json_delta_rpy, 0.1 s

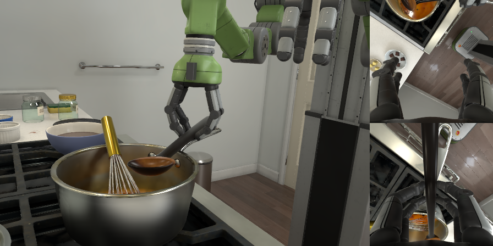R 572 92 126, 2 2 -100, -67 75 0, 17, tips 18 -17 146, 18 16 146, -18 15 146, -18 -18 146. L 551 320 284, 4 -1 -100, -83 -55 -3, 126, tips 18 74 147, 18 -74 147, -18 -74 147, -18 74 147. Camera 896 589 278, -51 -83 -23, -86 51 5

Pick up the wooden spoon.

{"right": {"position": {"x": 0.8, "y": -0.8, "z": 5.3}, "grip": 0.02}}
